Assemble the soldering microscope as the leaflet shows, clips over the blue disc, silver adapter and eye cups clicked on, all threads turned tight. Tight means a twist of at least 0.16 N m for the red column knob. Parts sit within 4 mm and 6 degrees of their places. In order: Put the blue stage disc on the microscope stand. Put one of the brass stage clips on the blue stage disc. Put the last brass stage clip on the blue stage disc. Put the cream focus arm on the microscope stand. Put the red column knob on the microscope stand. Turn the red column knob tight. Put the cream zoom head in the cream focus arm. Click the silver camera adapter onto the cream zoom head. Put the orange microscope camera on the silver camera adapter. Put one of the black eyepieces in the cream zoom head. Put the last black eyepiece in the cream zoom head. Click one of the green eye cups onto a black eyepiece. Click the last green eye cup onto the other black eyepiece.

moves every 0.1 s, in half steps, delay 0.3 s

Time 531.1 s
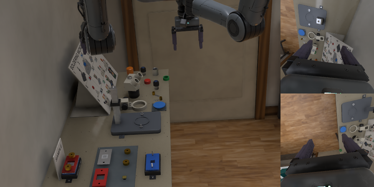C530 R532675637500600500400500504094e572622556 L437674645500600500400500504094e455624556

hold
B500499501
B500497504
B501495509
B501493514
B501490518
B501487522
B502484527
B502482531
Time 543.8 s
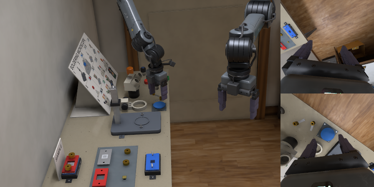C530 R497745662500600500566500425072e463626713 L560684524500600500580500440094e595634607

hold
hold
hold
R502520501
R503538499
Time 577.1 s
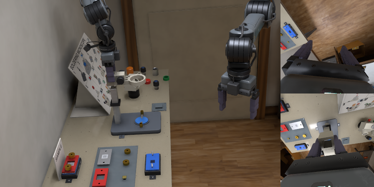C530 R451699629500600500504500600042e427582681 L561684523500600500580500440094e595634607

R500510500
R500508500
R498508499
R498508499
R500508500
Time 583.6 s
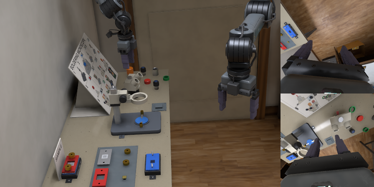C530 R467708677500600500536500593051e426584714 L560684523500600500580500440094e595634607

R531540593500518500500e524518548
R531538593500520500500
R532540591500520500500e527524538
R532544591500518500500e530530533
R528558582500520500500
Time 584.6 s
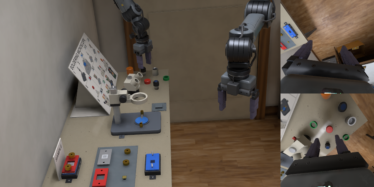C530 R483735725500600500567500574051e440599732 L560684523500600500580500440094e595634607

R500524500
R498512499
R498504499
hold
hold
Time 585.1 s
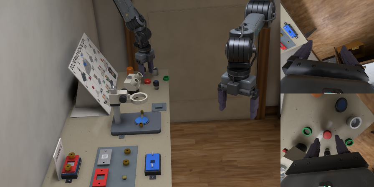C530 R483747726500600500573501568051e447609729 L561684523500600500580500440094e595634607

R500500500
R500504500500500500497
R500520500
R501536503501502498500
R502540501e524530481
R500536500e522526480
R498526499
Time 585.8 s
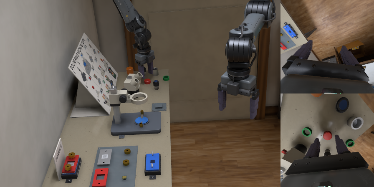C530 R483748726500600500573501568051e449611729 L560684524500600500580500440094e595634607

R501518503
R499510502
R500506500
hold
hold
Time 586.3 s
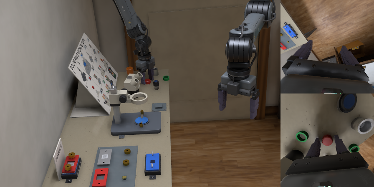C530 R483758726500600500574500568048e454617725 L560684523500600500580500440094e595634607

hold
hold
R500500500500500500460
R500500500500500500460
R500500500500500500460
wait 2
R500500500500500500460
hold
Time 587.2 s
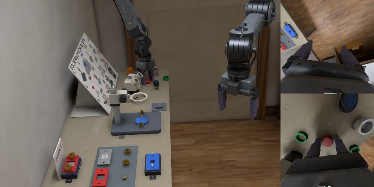C530 R483759726500600500574500568048e455618725 L560684523500600500580500440094e595634607

hold
R500476496500498500500
R500436491500492500500
R500412479500480500500
R505410462500466500500
R510414444500456500500
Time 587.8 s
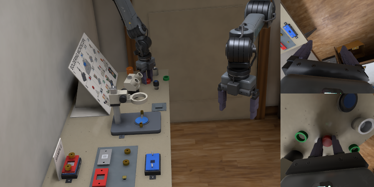C530 R484757726500600500573500568032e453616725 L561684523500600500580500440094e595634607

R511414442500454500500
R507416442500452500500e467452507
R505418441500450500500e470454504
R497422435500450500500e471458495
R489426430500450500500e471460486
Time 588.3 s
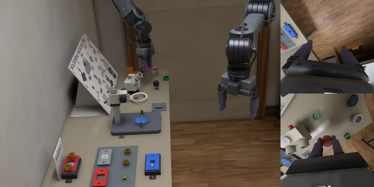C530 R485733715500600500548500587032e439601728 L561684523500600500580500440094e595634607

R477434426500450500500
R466444422500450500500
R459454418500450500500
R452462418500452500500
R449464419500452500500
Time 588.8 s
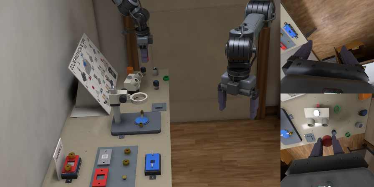C530 R483712697500600500503500600032e431589726 L560684524500600500580500440094e595634607

R449466419500454500500e481478453
R450470417500454500500e483480445
R449474415500452500500
R452482414502452501500
R454492410502452501500
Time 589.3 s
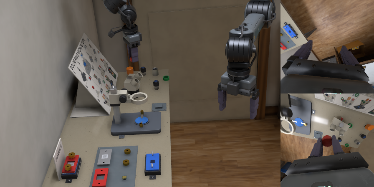C530 R472702677500600500462500593032e426583716 L560684523500600500580500440094e595634607

R458504406500452500500
R463514406500452500500
R469520412500454500500e510506421
R473522421500460500500e511502426
R478520437500470500500
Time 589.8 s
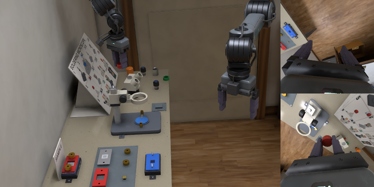C530 R459697653500600500425500566032e424581699 L560684523500600500580500440094e595634607

R485514457497478501500
R491510475497486501500
R493506487500492500500
R498502492
R499500497
